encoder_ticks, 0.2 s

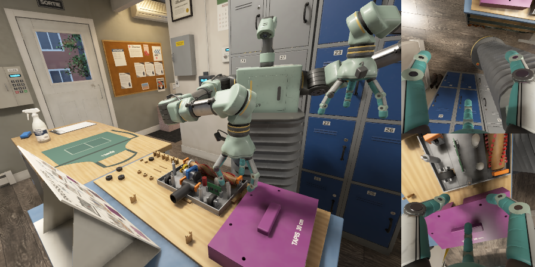R joints 83 25 -76 94 -142 128 93, 517 -105 115, 0 -2 -100, -33 94 -2, 77, tips 0 -47 147, 40 23 147, -40 24 147. L joints 127 52 -97 127 -97 116 -41, 344 225 287, 0 0 -100, 21 -98 0, 142, tips 0 82 147, 71 -41 147, -71 -41 147. Torso joints 368. Base. Camera 1006 -72 445, -91 -25 -34, -24 97 -7
2987,2330,1181,3119,433,3499,3109,77,0,-47,147,40,23,147,-40,24,147,3493,2635,947,3493,942,3363,1580,142,0,82,147,71,-41,147,-71,-41,147,368,0,0,2048

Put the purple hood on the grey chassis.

3003,2223,1169,2962,431,3470,3146,78,0,-47,147,40,23,146,-41,23,146,3493,2636,947,3493,943,3363,1580,142,0,82,147,71,-41,147,-71,-41,147,368,0,0,2048
